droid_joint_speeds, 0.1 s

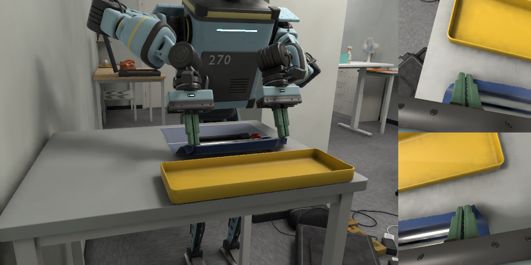R joints 122 50 -119 96 -109 53 -121, 603 -323 49, 43 -3 -90, -6 -100 1, 2. L joints 84 -10 -59 61 27 -87 52, 619 -79 53, 44 -3 -90, -6 -100 1, 2. Torso joints 446. Base. Camera 1275 -542 275, -91 31 -28, 33 95 1

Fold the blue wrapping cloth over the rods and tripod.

[0.19, 0.27, 0.02, 0.53, -0.26, 0.18, 0.25, 0.97, -0.12, 0.22, -0.01, 0.81, -0.13, -0.32, 0.26, 1.00, 0.000, 0.000, 0.000, 0.00]
